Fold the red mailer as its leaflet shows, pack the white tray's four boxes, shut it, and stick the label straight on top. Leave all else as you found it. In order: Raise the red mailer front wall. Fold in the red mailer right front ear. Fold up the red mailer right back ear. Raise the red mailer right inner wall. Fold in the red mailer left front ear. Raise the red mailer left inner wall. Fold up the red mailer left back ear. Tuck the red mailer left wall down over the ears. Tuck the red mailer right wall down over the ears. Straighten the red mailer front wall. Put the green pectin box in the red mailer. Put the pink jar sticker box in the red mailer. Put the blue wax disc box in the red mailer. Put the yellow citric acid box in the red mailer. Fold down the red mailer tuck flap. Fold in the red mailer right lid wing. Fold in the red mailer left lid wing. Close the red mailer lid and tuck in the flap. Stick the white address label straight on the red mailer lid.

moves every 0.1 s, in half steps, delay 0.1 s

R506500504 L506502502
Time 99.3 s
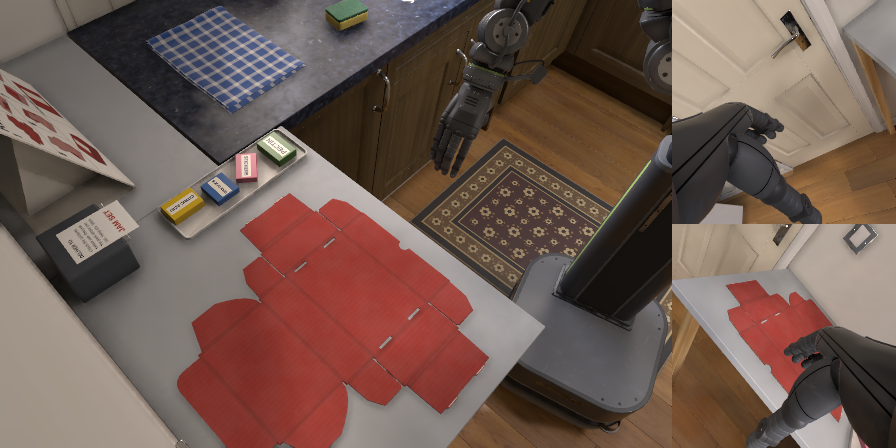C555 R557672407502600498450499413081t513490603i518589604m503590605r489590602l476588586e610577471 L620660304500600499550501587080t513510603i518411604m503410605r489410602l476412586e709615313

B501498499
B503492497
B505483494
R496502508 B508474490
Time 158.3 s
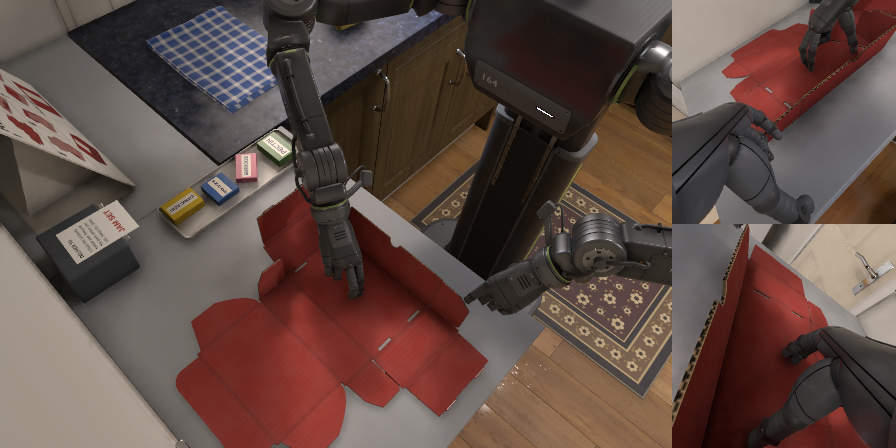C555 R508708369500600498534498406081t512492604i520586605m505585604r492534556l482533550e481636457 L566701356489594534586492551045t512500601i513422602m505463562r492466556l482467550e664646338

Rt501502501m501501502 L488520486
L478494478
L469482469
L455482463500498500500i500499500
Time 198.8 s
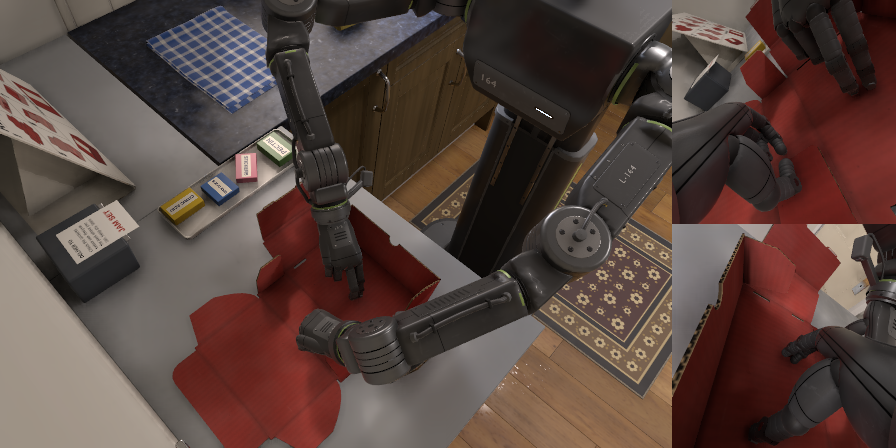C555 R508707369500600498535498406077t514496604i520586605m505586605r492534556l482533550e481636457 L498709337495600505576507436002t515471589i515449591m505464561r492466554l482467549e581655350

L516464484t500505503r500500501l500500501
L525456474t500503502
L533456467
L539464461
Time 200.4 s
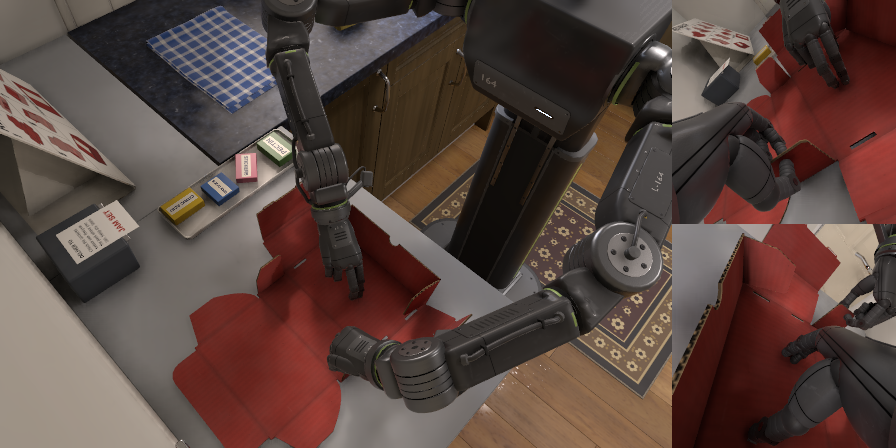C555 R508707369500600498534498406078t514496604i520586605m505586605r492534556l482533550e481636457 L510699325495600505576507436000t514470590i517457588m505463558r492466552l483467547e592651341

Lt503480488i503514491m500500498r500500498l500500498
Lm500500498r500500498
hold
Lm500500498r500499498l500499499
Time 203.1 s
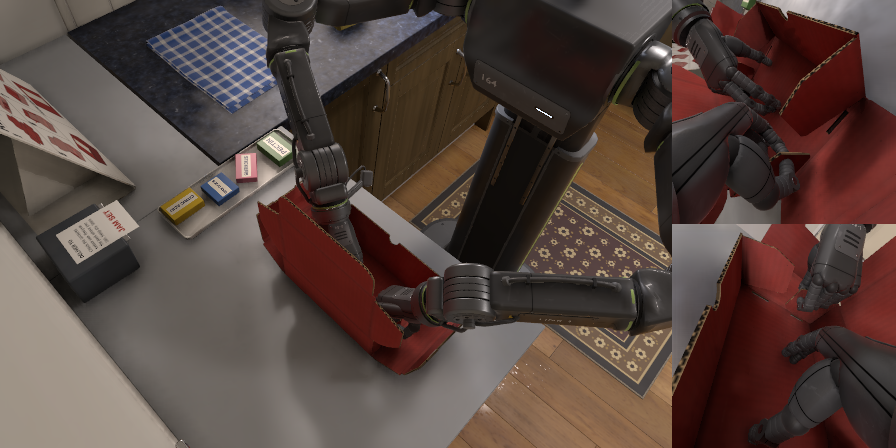C555 R508707369500600498535498406078t514495604i520586605m506586605r492534556l482533550e481636457 L526704340487596473570490429000t514469590i516457590m506462551r491464547l482465543e619649331

hold
hold
hold
Rt503502500m498497502
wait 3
Lt503482489i504516486m500500501
Rm498496502
hold
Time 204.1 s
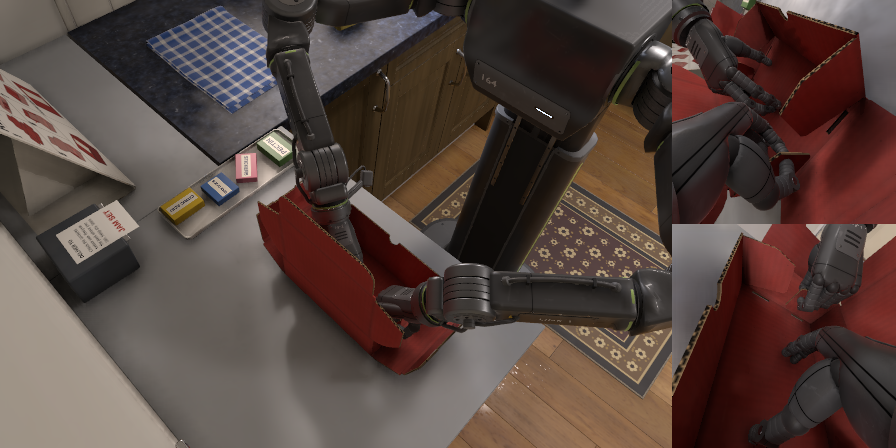C555 R508707369500600498535498406078t513495603i520586605m506586605r492534556l482533550e481636457 L526704340487596474570490429000t514469590i516457590m506462551r491464547l482465543e619649331

hold
hold
L502506500500500500500
hold
hold
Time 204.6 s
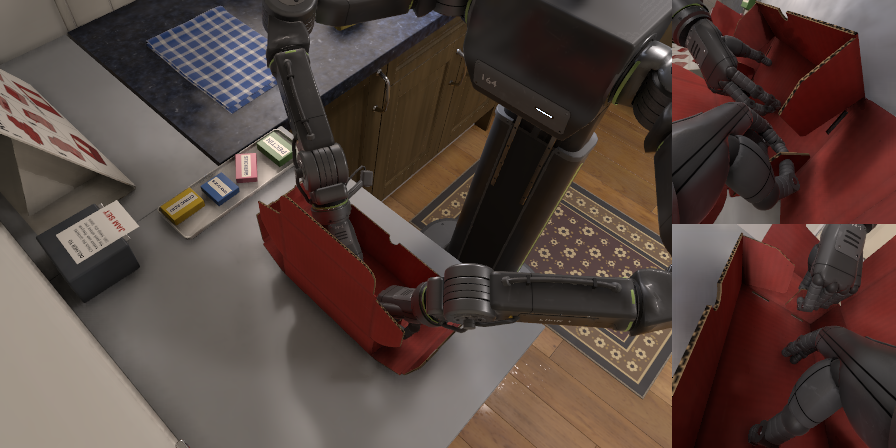C555 R508707369500600498535498406078t513495603i520586605m506586605r492534556l482533550e481636457 L526704340487596473570490429000t514469590i516457590m506462551r491464547l482465543e619649331

hold
Rm497496502
hold
Li504516485
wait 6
Rm498496503
hold
hold
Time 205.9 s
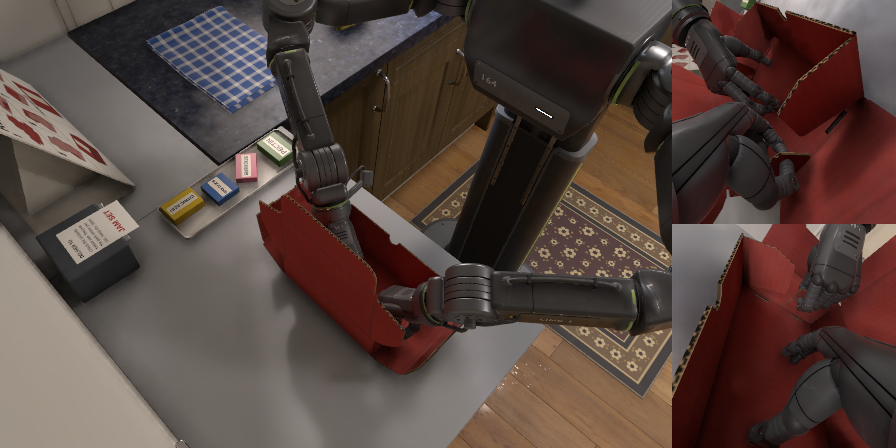C555 R508707369500600497535498407078t513495603i520586605m505586606r492534556l482533550e481636457 L526704340487595473570490429000t514469590i516457590m506462551r491464547l482465543e619649331

Rm498496502
R498518502t500509502i500495500m499496500
R498504502t500514502i500489501m500491500
R498486502t499516501i500487500m500489500
R500464502t499515501i500489500m500488500 Lt503482490i504516484
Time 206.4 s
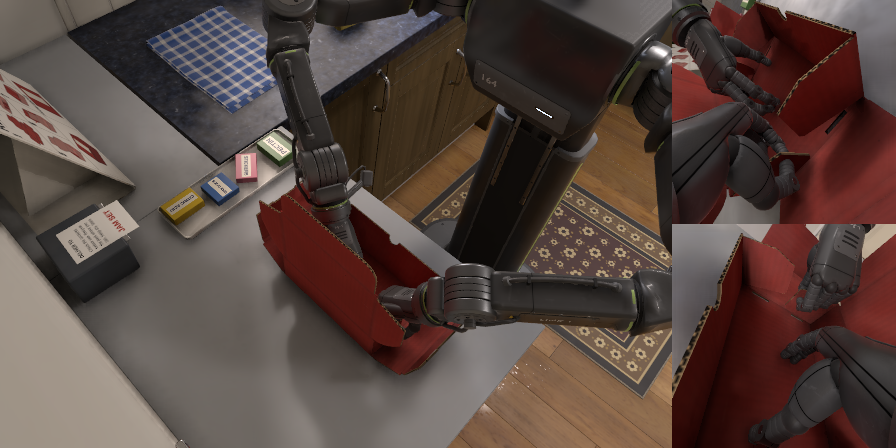C555 R508707369500600499535499406070t513498604i520578606m505584605r492534556l482533550e481636457 L526704340487596473570490429000t514469590i516457590m506462551r491464547l482465543e619649331

R500448504t500510500i500490500m500489500
R498450508498496498500t500508500i500488500m500488500 L502504500
R494456516496492496500t500509500i500488500m500488500e494490524
R487454526492484494500t500509500i500494500m500488500e489496544
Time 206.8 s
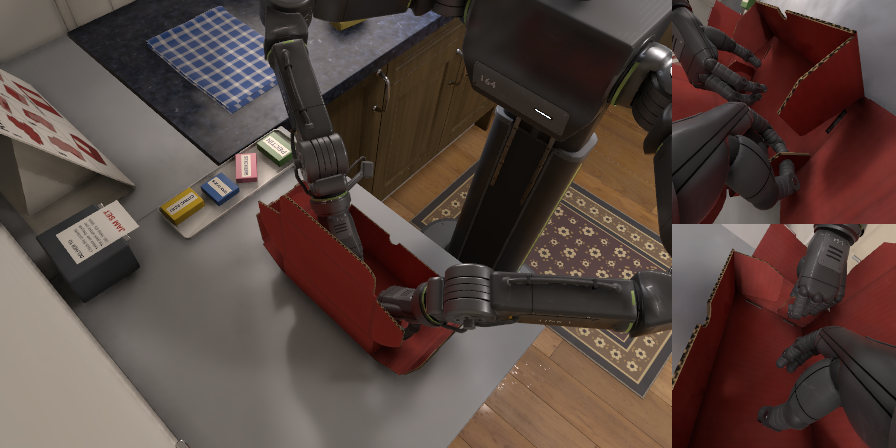C555 R507700369500600499536499407039t513514605i520563606m505567605r492534556l482533550e480633460 L526704340487595473570490429000t514469591i516458589m506461551r491464547l482465543e619649331

R481444536488478492500t500503500i500496500m500495500
R477442544482474494500t500504500m500495500
R477446546480472496500t501509498i500494499m500496499r500500499
R475458548476474500500t500501500i500499500m500499500r500500499
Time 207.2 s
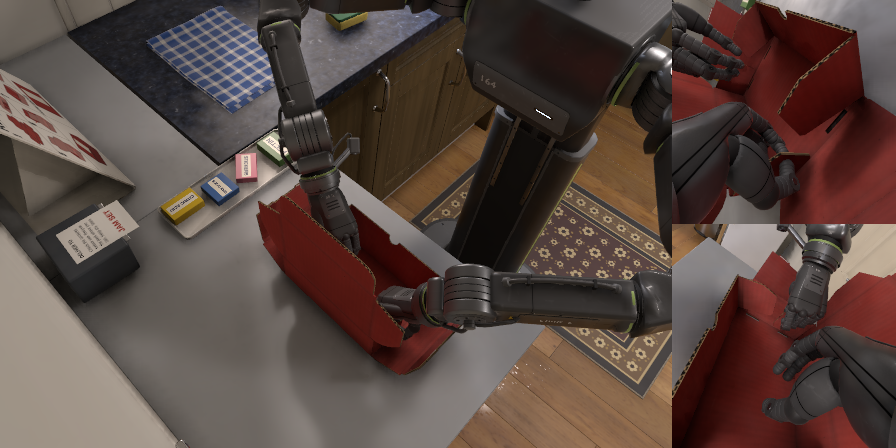C555 R505692374504600493545492411026t513520605i520558606m505559605r492534556l482533550e478633468 L526704340487596473570490429000t514469591i516458589m506461551r491464547l482465543e619649331

R477472548476474502500t500499500m500499500r501500500
R477484548474476503500r500500501
R479496546474478505500
R481514540478482506500l500499500
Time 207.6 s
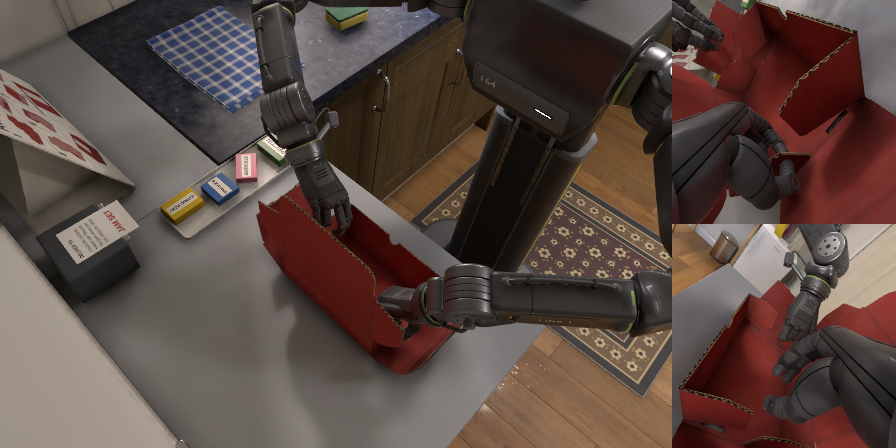C555 R500686383505597478560479422022t513522605i520556606m505557605r492534556l482533550e477639483 L526704340487596473570490429000t514469591i516458589m506461551r491464547l482465543e619649331

R487532530484488506500
R494546518e504526516
R498550508e502520502
R500544502500498500500e500514492
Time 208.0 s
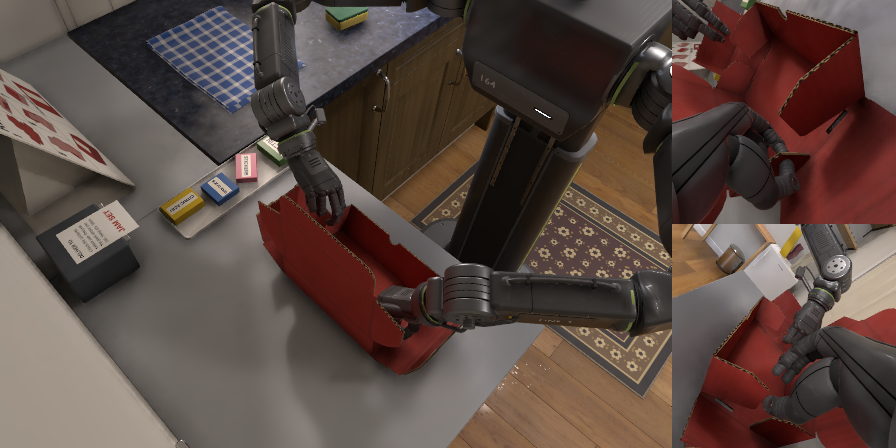C555 R498691387504595469565474429022t513522605i520556606m505557605r492534556l482532550e478643488 L526704340487596473570490429000t514469591i516458589m506461551r491464547l482465543e619648331

R502534500e500512492
R500520500e500508494
Re500504496
hold
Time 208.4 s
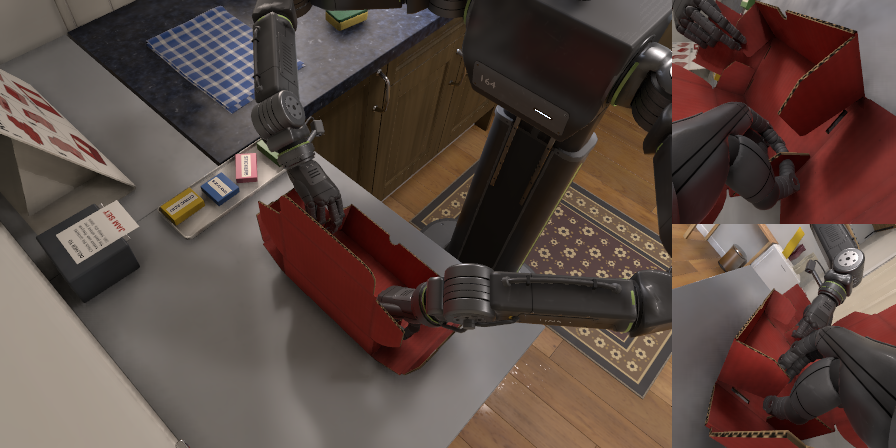C555 R498697387505595469566474429022t513522605i520556606m505557605r492534556l482532550e478645488 L526704340487596473570490429000t514469591i516458589m506461551r491464547l482465543e619649331

Rt500504500i500495500m500496500
Rt500505500i500494500m500495500
Rt500505500i500494500m500495500
Rt500505500i500494500m500495500
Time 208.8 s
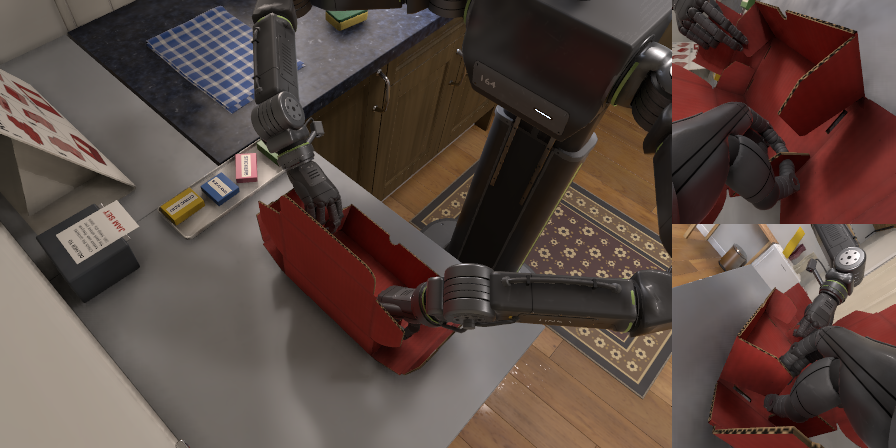C555 R498697387505595469566474429016t513525605i520553606m505553605r492534556l482532550e478645488 L526704340487596473570490429000t514469591i516458589m506461551r491464547l482465543e619649331

Rt500504500i500494500m500495500
Rt500505500i500493500m500495500
Rt500505500i500494499m500495500
Rt500505500m500495500
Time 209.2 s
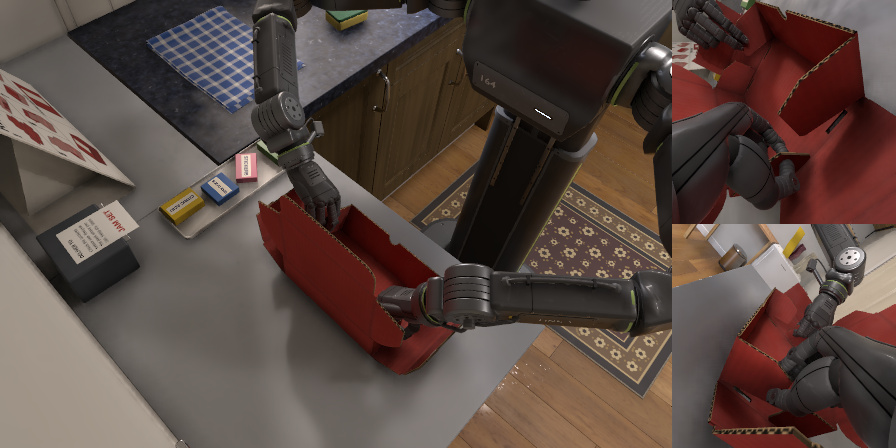C555 R498697387505595469566474429002t513531605i520545606m505547605r492534556l482532550e478645487 L526704340487596473570490429000t514469591i516458589m506461551r491464547l482465543e619649331

Rt500503499i499496499m500499499
Rt501515493i497491496m499494496r500500498l501501499
Rt503526486i495485493m499489493l501500498 Li504516483
Rt504530483i495483492m499487492r500500497l501500498
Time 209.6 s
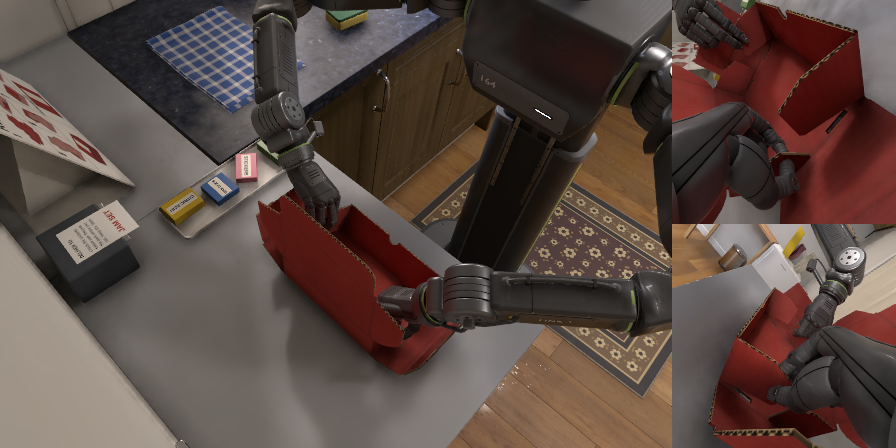C555 R498697387505595469566474429000t513533604i521543606m506544604r492534555l482533549e478645487 L526704340487596473570490429000t514469591i516458589m506461551r491464547l482465543e619649331

Rt504529484i494483492l501500498
Rr500500498l501500498
Rr500500498l500500498
R498502498504498494500r500500498l500500498 Lt503483491
